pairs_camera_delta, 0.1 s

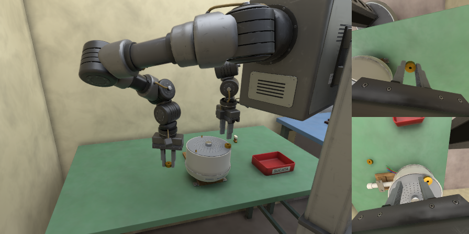R 217 73 928, 0 94 35, 35 33 -88, 42. L -28 180 827, 1 94 35, -98 -5 17, 25. Base. Camera 596, 0 -94 -35

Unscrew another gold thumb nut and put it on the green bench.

R: position x=+1 y=+18 z=-37 rotation rx=-0.2 ry=+0.0 rz=+0.0 | L: position x=-26 y=+53 z=+7 rotation rx=+0.3 ry=-0.1 rz=+0.2 grip=-25 | base forward=+0 left=+0 turn_left=+0.0
